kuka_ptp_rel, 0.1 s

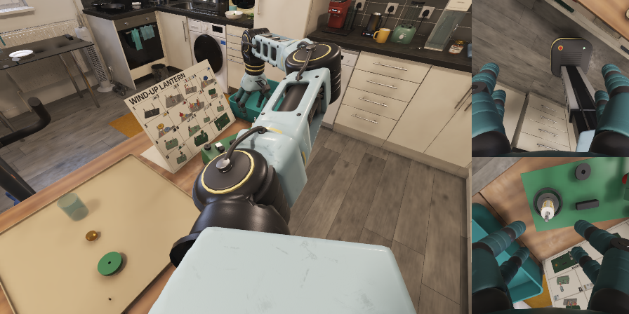R joints 69 120 -86 58 -73 83 87, 85 -770 201, 0 0 -100, 86 52 0, 54, tips 19 -35 131, 19 35 131, -19 35 132, -19 -35 132. L joints 125 68 -94 129 -61 104 -26, 328 227 344, 0 0 -100, 0 -100 0, 112, tips 19 66 131, 19 -66 131, -19 -66 131, -19 66 131. Torso joints 798. Base. Head -83 44. Camera 61 -83 623, 9 -71 -69, -99 -12 0

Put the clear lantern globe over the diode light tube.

R: PTP_REL {A1 -0.76, A2 0.82, A3 1.57, A4 5.44, A5 -0.41, A6 -0.33, A7 2.15}
R: GRIP(55.0)
L: PTP_REL {A1 0.00, A2 0.05, A3 0.00, A4 0.01, A5 -0.01, A6 0.01, A7 -0.03}
